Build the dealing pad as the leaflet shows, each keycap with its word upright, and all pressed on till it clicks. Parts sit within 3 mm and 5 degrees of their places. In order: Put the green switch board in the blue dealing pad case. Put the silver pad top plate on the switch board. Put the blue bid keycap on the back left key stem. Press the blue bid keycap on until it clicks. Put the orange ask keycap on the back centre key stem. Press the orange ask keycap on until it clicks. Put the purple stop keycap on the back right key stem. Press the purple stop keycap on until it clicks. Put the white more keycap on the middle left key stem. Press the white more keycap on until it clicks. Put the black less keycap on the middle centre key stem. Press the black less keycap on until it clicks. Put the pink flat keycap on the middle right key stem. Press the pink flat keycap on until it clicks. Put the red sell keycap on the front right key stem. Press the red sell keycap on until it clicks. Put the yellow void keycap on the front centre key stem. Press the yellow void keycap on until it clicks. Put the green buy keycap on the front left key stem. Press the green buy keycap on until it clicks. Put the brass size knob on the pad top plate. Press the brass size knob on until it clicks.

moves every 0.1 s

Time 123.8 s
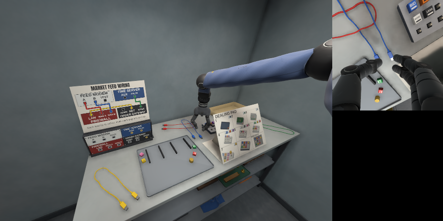C528 R559626420503600500596497474027t500475676i515524678m485524678e620504337

R446499470500493501500e486497506
R445500469499493502500e483497507
R445500469499494502500
R446499469500494501500
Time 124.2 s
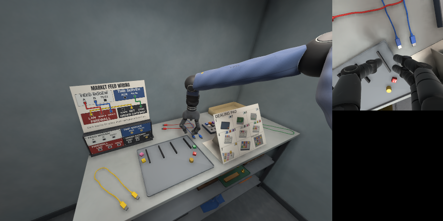C528 R537626408501600500598499483027t500475676i515524678m485524678e614502339

R447499470500493501500
R446499470499493501500
R446500470499494501500
R445500469500494501500e471499511
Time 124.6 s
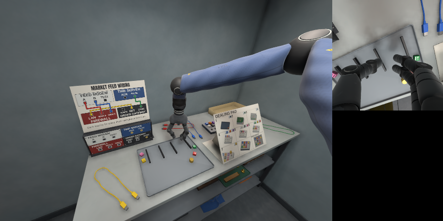C528 R515626395501600500600499492027t500475676i515524678m485524678e603501343

R446499469500494501500e470499510
R446499469499493501500e469499510
R446500470499493501500
R446500470500493501500
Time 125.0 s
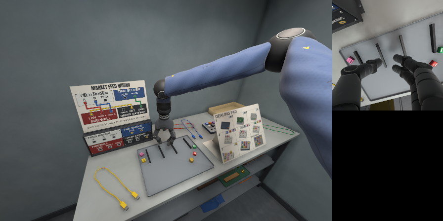C528 R493627382500600500600500502027t500475676i515524678m485524678e589500347

R446500470500494501500
R447500470500494501500
R449503471499494501500
R457512475499495501500e466509508
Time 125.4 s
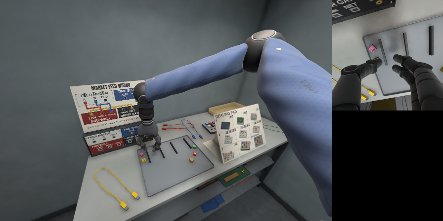C528 R474627372499600500600501510027t500475676i515524678m485524678e572501351

R468521481500496501500
R483524490
R494520496
R499511499
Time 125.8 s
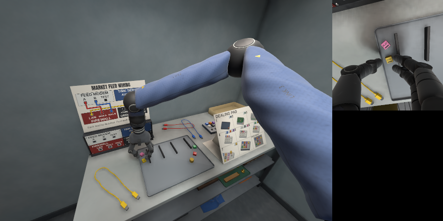C528 R463636365499600499599501514027t500474676i515524678m485524678e564506354

hold
R499499499
hold
hold
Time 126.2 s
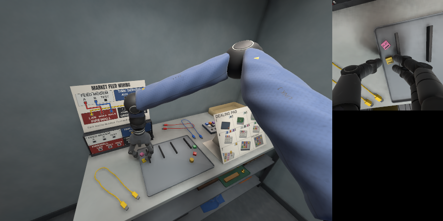C528 R463637365498600499599502514027t500474676i515524678m485524678e564506354

hold
hold
hold
R500499499
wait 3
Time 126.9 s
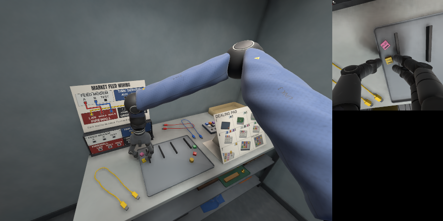C528 R463637365498600499599502514027t500474676i515524678m485524678e564506354

R509499499501500493500
R518499499502500487500
R516502499502500487500
R512506497501500490500
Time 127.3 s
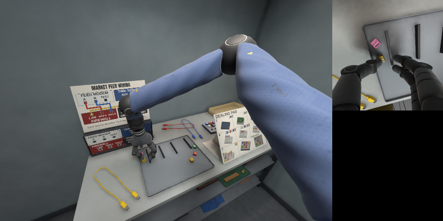C528 R470638365512599501598487514027t500474676i515524678m485524678e557503353

R510505490
R510502481
R513501474t500500501
R516500471
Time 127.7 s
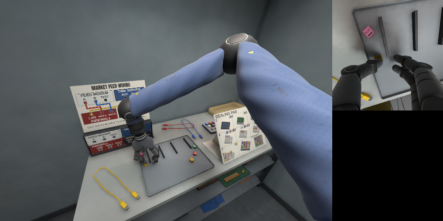C528 R475639357515599502598485514025t500476676i515524678m485524678e557502353

R519500472e515496498
R522501475t500498501
R525501477t500498501
R526501477
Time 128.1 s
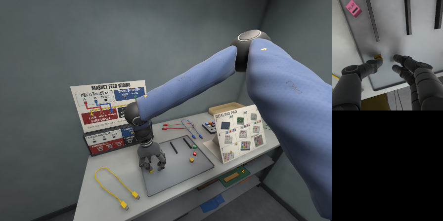C528 R484639348515599502598485514025t500476676i515524678m485524678e565500352

R525501477t500498502
R524501478
R520501481t500498501
R514501487t500498501
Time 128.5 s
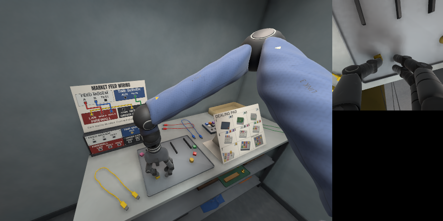C528 R493639340514599502598485514026t500475677i515524678m485524678e574499351

R504495497
R494489508t500498501
R480490524t500500499e484494499
R469495537t500501499
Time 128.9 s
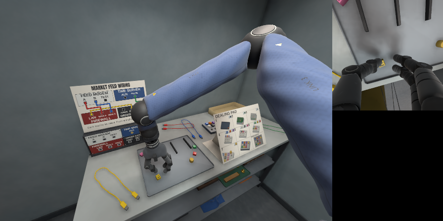C528 R489636346515599501598485514027t500474677i515524678m485524678e572497350

R463499545
R462499547
R463499546
R464499544
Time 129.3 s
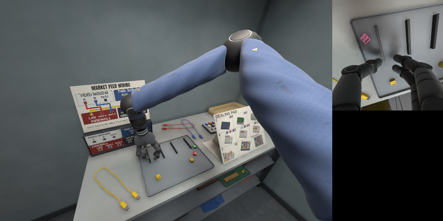C528 R474636366516599501598484514027t500474677i515524678m485524678e559500352

R469500538
R476502530
R486506517
R494509504
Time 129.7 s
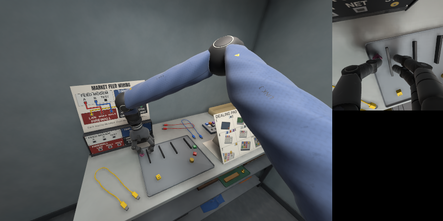C528 R466638376516599501598484514027t500474677i515524678m485524678e549503353

R504507490e503502501
R510502478
R514501470
R515501467
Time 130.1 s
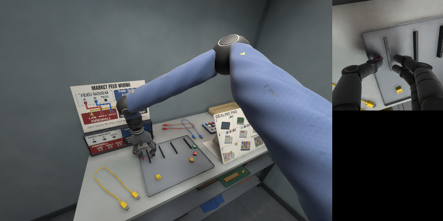C528 R470639368515599502598485514025t500476676i515524678m485524678e552503353

R516501465
R518501466
R523501470t500498501
R527501476
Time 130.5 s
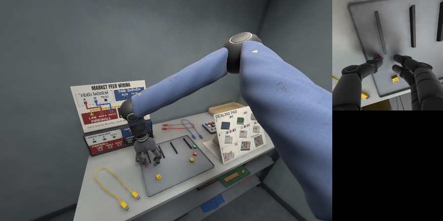C528 R478639356515599502598485514025t500476676i515524678m485524678e560501352

R525501482
R519500487t500498501
R505497491499500503500t500498501
R492493495499500507500t500498501
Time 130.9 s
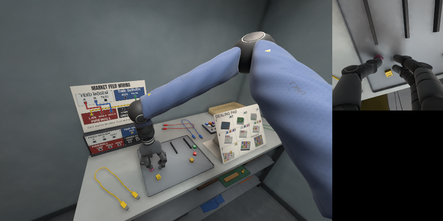C528 R483638351511599502598489514027t500474677i515524678m485524678e569501352

R484494497498500510500t500499500e523507501
R484498497498500511500t500501499
R488500497499500508500
R495500498499500504500
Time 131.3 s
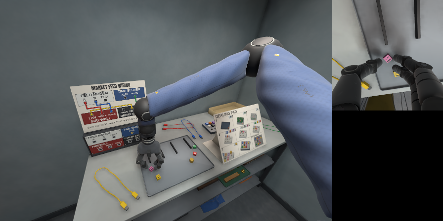C528 R477638350499600500599501514026t500475676i515524678m485524678e576504352

hold
hold
R493503499
R489508499501499500500
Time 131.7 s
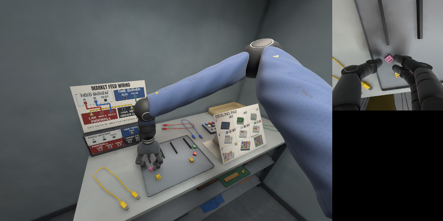C528 R476639350498600499599502514026t500475676i515524678m485524678e577505353

R491513499
R496514499500500500500
R499509499
hold
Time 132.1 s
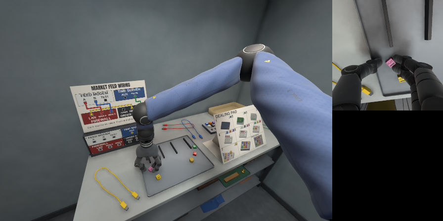C528 R475643350498600499599502515026t500475676i515523678m485523678e574509355

R499501499
hold
Rt500503501i500497501m500497501
Rt500504500i500496500m500496500
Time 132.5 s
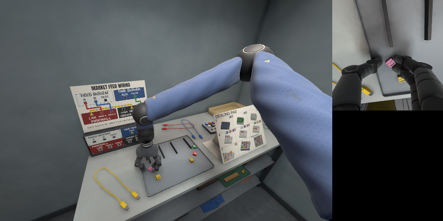C528 R475643350499600499599502515024t500476677i515523678m485523678e574509355

Rt500505500
Rt500506500i500495500m500495500
Ri500496500m500496500
Rt500504500i500496500m500496500
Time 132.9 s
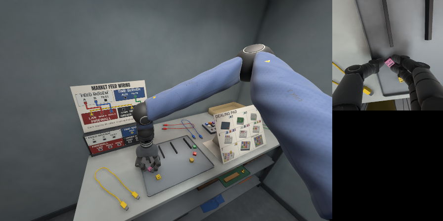C528 R474643350498600499599502515016t500480677i515519678m485519678e574509355

Rt500502499i500499500m500499500
Rt500505498i500497499m500498499
hold
Rt500506498i500496499m500497499
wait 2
R500486500
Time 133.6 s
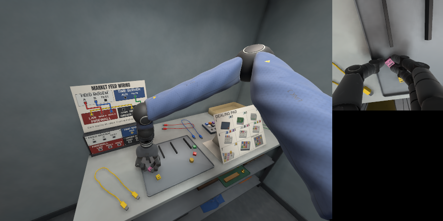C528 R475643350498600499599502515014t500481677i515518678m485518678e574509355

R503472503
R514461512500502500500e523475486
R527462523500504500500
R537473534500506500500
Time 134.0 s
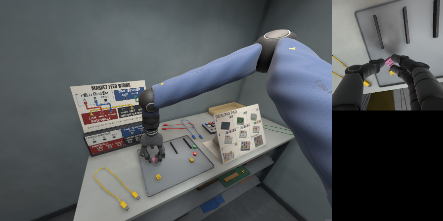C528 R482628357498600500599502511014t500481677i515518678m485518678e583500349

R543489539500506500500
R545498542500507500500
R545499542500507499500e533503491
R546498542500507499500e531502490
